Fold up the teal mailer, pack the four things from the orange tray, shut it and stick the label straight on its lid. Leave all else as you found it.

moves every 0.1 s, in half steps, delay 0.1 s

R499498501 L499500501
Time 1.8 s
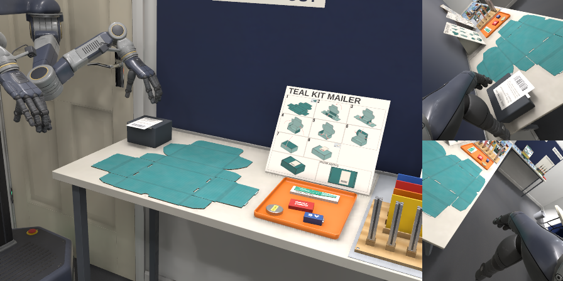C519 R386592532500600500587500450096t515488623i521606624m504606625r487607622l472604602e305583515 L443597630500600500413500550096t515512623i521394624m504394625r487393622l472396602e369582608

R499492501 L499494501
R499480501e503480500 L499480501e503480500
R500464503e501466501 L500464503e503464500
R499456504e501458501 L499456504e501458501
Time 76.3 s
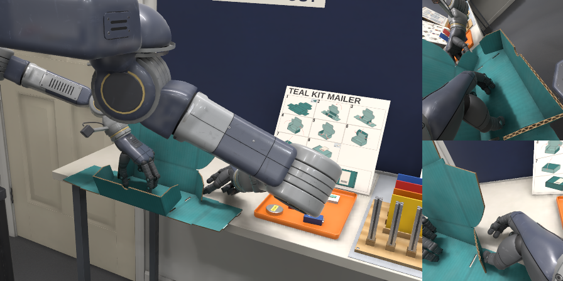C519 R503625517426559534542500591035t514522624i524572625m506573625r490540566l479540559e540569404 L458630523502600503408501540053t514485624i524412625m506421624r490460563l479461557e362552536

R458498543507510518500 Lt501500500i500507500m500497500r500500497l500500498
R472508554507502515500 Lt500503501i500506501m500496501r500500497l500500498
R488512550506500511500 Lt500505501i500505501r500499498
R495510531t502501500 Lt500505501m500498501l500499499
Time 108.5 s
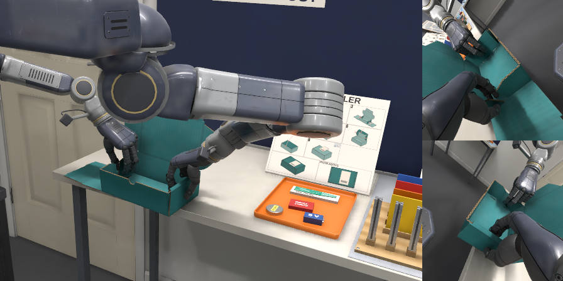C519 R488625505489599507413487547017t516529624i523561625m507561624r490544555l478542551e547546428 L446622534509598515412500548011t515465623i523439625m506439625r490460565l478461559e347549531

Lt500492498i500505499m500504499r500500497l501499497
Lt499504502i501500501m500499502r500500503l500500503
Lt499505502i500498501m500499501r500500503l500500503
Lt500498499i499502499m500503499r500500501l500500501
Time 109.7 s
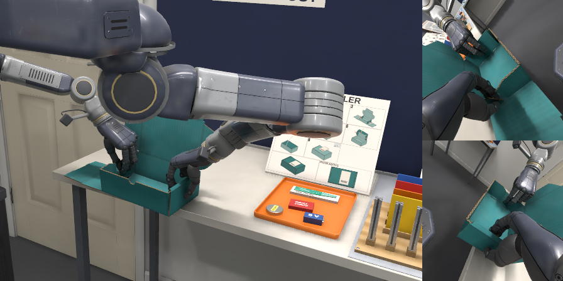C519 R488625505489599507413487547017t516529624i523561625m507561624r490544555l478542551e547546428 L446623534509598515412500548000t515459623i523445624m507444625r490460562l479460556e347549531

L499506496t501493498l500500498
L497506494r500500497l500500498e501496501
Li500503499l500500498
hold
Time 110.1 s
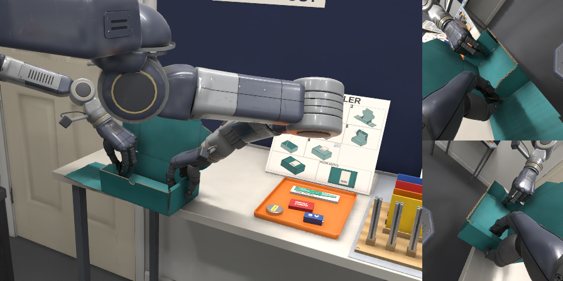C519 R488625505489599507413487547017t516529624i523561625m507561624r490544555l478542551e547546428 L446624534509598515412500548000t515459623i523445624m507444624r491460559l479460554e347549531

Lr499499498l500499498
hold
Rt500513497i499496499m499497499r500499502
Rt502526491i498490496m499491496r500499503l501499501 Lr500499499l500499499
R501514499t504539481i497483492m499484492
Rt505541479i498482492m499484492r500499502
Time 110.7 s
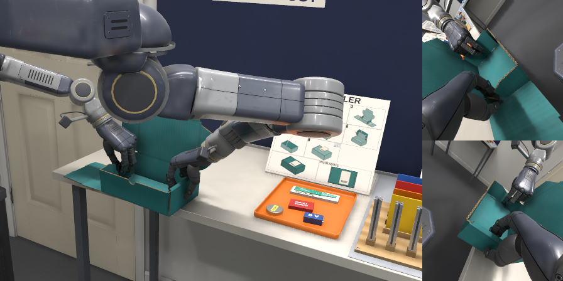C519 R488625505489599507413487547015t516530624i523560625m506560624r490543555l478542551e547546428 L446624534509598515412500548000t515459623i523445624m507444624r490459557l478459551e347549531

R500512497t505541479i498483493m499484492r500499501l500501500 Lr500498499
R500510497l500501499
R499508499
R499506499t505541478
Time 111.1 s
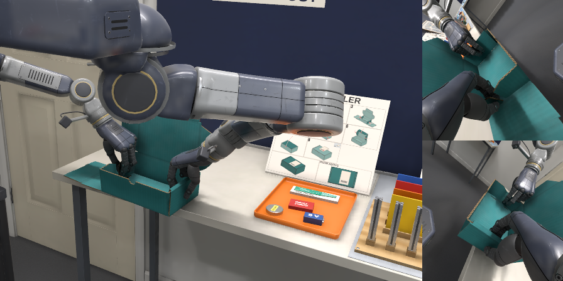C519 R489625505490599507412488547010t516532624i522557624m506557623r490544555l478542551e547546429 L446624534509598515412500548000t515459623i523445624m507444624r490457556l478458551e347549531

hold
R499504499
R499502499
R499500499
R499498499
hold
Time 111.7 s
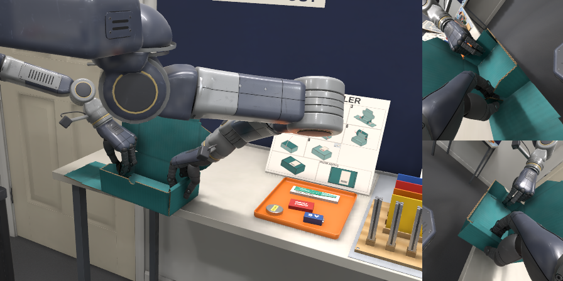C519 R489625505489599506412488547010t516532624i522557624m506557623r490544556l478542551e547546429 L446624534509598515412500548000t515459623i523445624m507444624r490457556l478458551e347549531

R499498499
hold
hold
hold
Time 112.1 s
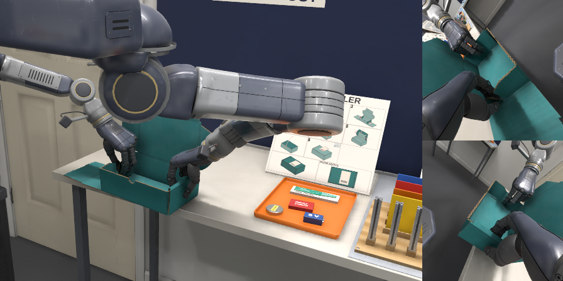C519 R488625505489599506413487547010t516532624i522557624m506557623r490544556l478542551e547546429 L446624534509598515412500548000t515459623i523445624m507444624r490457556l478458551e347549531

hold
hold
R500498497
Rt505540479i498483492r500499500
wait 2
R501506499499502499500t503533484i500487494m500488493
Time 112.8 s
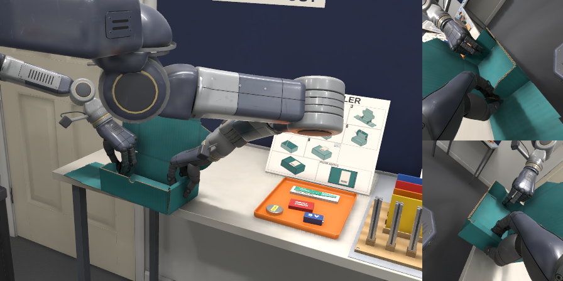C519 R488624505489599506413487547010t516533624i521558624m506557624r490544556l478542551e547545428 L446624534509598515412500548000t515459623i523445624m507444624r490457556l478458551e347549531

R500514500497502494500t502526489i501491496m500492495r500500499
R500522500496502490500t501520493i501494498m500495497
R499530499493502490500t501516495i500496499m499496498
R500530497493500493500t501514496i500497500m499498500r500500501e495498526
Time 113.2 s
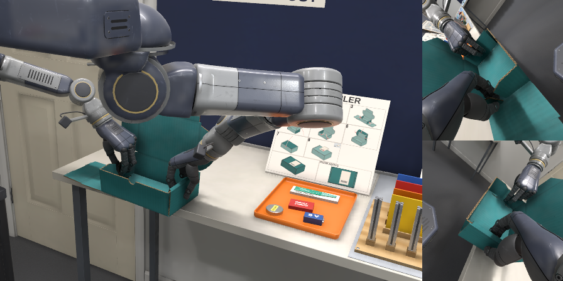C519 R488626505496600504412495548011t516532624i523558624m506558623r490543554l478542551e547541433 L446624533509598515412500548000t515459623i523445624m507444624r490457556l478458551e347549531

R501530496t500513496i500498499m499499500e496506516
R501530496t500511497i500498499
Rt500510497m500499500
Rt500510498i500499500
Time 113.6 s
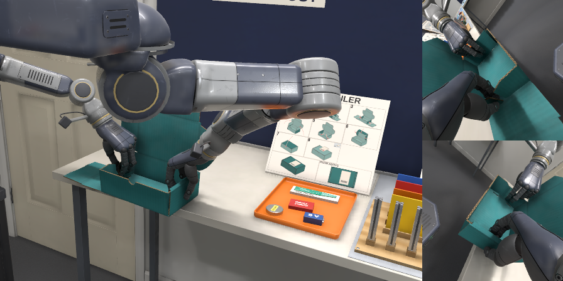C519 R488626505498600504412496548013t516531624i523559624m506559623r490543553l478542551e547539435 L445624533509598515412500548000t515459623i523445624m507444624r490457556l478458551e347549531

Rt500510498
Rt500509498m500499500
Lt502492497m499505498
Rt500513496i499497499m500498499r500500504l501500501
Rt502526490i498490497m500492497r500499505l501499502
Rt504539481i497483493m499485493
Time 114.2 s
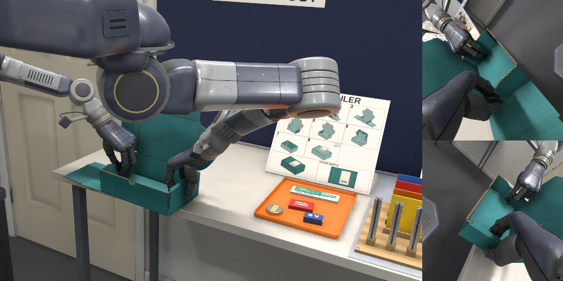C519 R488626505498600504412497548013t516531624i523559624m506559623r490543552l478542551e547539435 L445624533509598515412500548000t516459623i523445624m506444624r490457556l478458551e347549531

Rt505541478i498483492m499485492r499500504l500500501
Rt505542478i498484492m499485492l500501499
hold
Ri497486493m501487493r500501504
